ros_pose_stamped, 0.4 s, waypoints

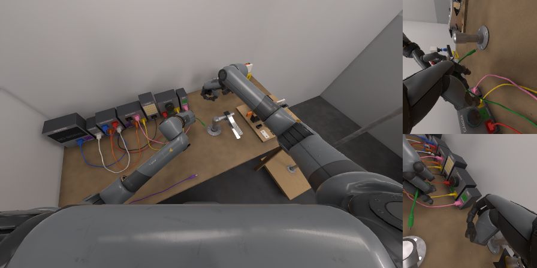R 678 -41 953, 1 7 -100, 51 86 6, 0, tips 17 39 107, 24 50 109, 6 44 68, -13 41 61. L 564 94 919, 63 38 -68, -47 88 6, 51, tips 20 -18 124, 29 -105 124, 6 -66 125, -12 -33 68. Base. Head 0 58. Camera 119 0 1485, 53 0 -85, 0 -100 0
right_pose: {position: {x: 0.6780, y: -0.0409, z: 0.9532}, orientation: {x: -0.264, y: -0.964, z: -0.033, w: 0.006}}
right_gripper: {position: 0.0000}
right_thumb: {thumb_x: 0.0170, thumb_y: 0.0389, thumb_z: 0.1074}
right_index: {index_x: 0.0242, index_y: 0.0498, index_z: 0.1085}
right_middle: {middle_x: 0.0056, middle_y: 0.0442, middle_z: 0.0682}
right_ring: {ring_x: -0.0133, ring_y: 0.0415, ring_z: 0.0608}
left_pose: {position: {x: 0.5637, y: 0.0942, z: 0.9188}, orientation: {x: -0.210, y: 0.891, z: 0.125, w: 0.382}}
left_gripper: {position: 0.0508}
left_thumb: {thumb_x: 0.0197, thumb_y: -0.0183, thumb_z: 0.1241}
left_index: {index_x: 0.0290, index_y: -0.1053, index_z: 0.1237}
left_middle: {middle_x: 0.0056, middle_y: -0.0660, middle_z: 0.1248}
left_ring: {ring_x: -0.0124, ring_y: -0.0329, ring_z: 0.0679}
base: {forward: 0.0000, left: 0.0000, turn_left: 0.000}
head: {pan: -0.001, tilt: 1.014}

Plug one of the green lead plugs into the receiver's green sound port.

right_pose: {position: {x: 0.6783, y: -0.0410, z: 0.9528}, orientation: {x: -0.264, y: -0.964, z: -0.032, w: 0.006}}
right_gripper: {position: 0.0003}
right_thumb: {thumb_x: 0.0170, thumb_y: 0.0398, thumb_z: 0.1064}
right_index: {index_x: 0.0242, index_y: 0.0485, index_z: 0.1080}
right_middle: {middle_x: 0.0056, middle_y: 0.0442, middle_z: 0.0675}
right_ring: {ring_x: -0.0134, ring_y: 0.0414, ring_z: 0.0609}
left_pose: {position: {x: 0.5613, y: 0.0955, z: 0.9198}, orientation: {x: -0.215, y: 0.895, z: 0.124, w: 0.370}}
left_gripper: {position: 0.0507}
left_thumb: {thumb_x: 0.0198, thumb_y: -0.0184, thumb_z: 0.1241}
left_index: {index_x: 0.0293, index_y: -0.1058, index_z: 0.1237}
left_middle: {middle_x: 0.0056, middle_y: -0.0662, middle_z: 0.1250}
left_ring: {ring_x: -0.0127, ring_y: -0.0332, ring_z: 0.0672}
base: {forward: -0.0001, left: 0.0000, turn_left: 0.000}
